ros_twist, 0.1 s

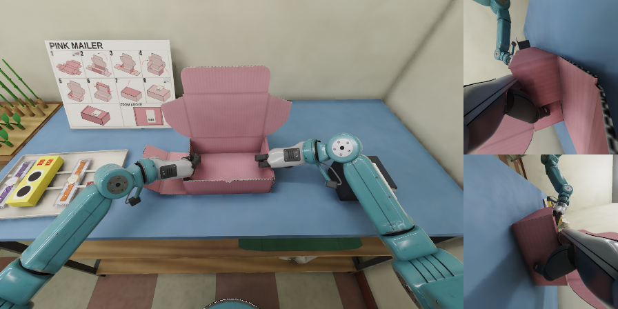R 548 -114 29, 50 25 -83, -14 97 20, 7, tips 14 41 121, 21 64 123, 4 63 124. L 554 128 44, 85 -15 -50, 13 99 -8, 0, tips 16 -40 124, 22 -51 125, 5 -52 125. Base. Head 0 50. Camera 184 -1 503, 64 0 -76, 0 -100 0

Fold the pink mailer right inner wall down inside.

right_twist: {linear: {x: 0.002, y: 0.000, z: 0.003}, angular: {x: 0.07, y: 0.00, z: 0.01}}
right_gripper: {position: 0.000}
right_thumb: {thumb_x: 0.000, thumb_y: 0.000, thumb_z: 0.000}
right_index: {index_x: 0.000, index_y: 0.000, index_z: 0.000}
right_middle: {middle_x: 0.000, middle_y: 0.000, middle_z: 0.000}
left_twist: {linear: {x: 0.000, y: 0.000, z: 0.000}, angular: {x: 0.00, y: 0.00, z: 0.00}}
left_gripper: {position: 0.000}
left_thumb: {thumb_x: 0.000, thumb_y: 0.000, thumb_z: 0.000}
left_index: {index_x: 0.000, index_y: 0.000, index_z: 0.000}
left_middle: {middle_x: 0.000, middle_y: 0.000, middle_z: 0.000}
cmd_vel: {linear: {x: 0.000, y: 0.000}, angular: {z: 0.00}}
head: {pan: 0.00, tilt: 0.00}
